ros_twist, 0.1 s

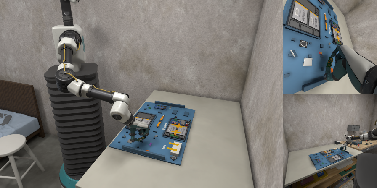R 364 -624 45, 10 -19 -98, 89 45 0, 26, tips 16 19 107, 16 74 107, 6 45 63, -10 42 56, -22 41 51. Base. Camera 229 -1459 682, 15 90 -40, 99 -16 0

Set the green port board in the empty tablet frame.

twist: {linear: {x: 0.041, y: -0.011, z: -0.023}, angular: {x: 0.01, y: 0.04, z: 0.00}}
gripper: {position: 0.011}
thumb: {thumb_x: 0.000, thumb_y: 0.000, thumb_z: 0.000}
index: {index_x: 0.000, index_y: 0.000, index_z: 0.000}
middle: {middle_x: 0.000, middle_y: 0.000, middle_z: 0.000}
ring: {ring_x: 0.000, ring_y: 0.000, ring_z: 0.000}
little: {little_x: 0.000, little_y: 0.000, little_z: 0.000}
cmd_vel: {linear: {x: 0.015, y: -0.003}, angular: {z: 0.01}}
